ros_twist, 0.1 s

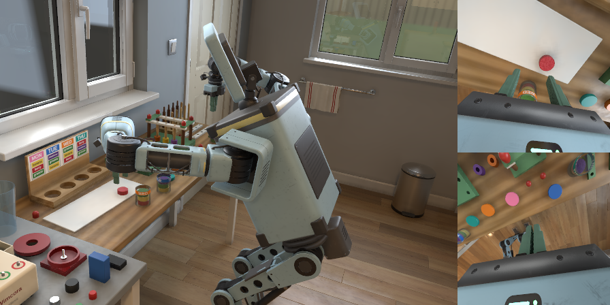R 440 -393 253, 1 -1 -100, -18 -98 1, 3. L 559 166 97, 0 0 -100, 11 -99 0, 55. Base. Camera -304 1337 832, 32 -86 -39, -92 -38 9

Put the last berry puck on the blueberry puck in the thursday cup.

right_twist: {linear: {x: 0.001, y: 0.006, z: 0.005}, angular: {x: 0.00, y: 0.00, z: 0.00}}
right_gripper: {position: 0.006}
left_twist: {linear: {x: 0.027, y: -0.090, z: -0.073}, angular: {x: 0.00, y: 0.00, z: 0.00}}
left_gripper: {position: 0.055}
cmd_vel: {linear: {x: 0.000, y: 0.000}, angular: {z: 0.00}}
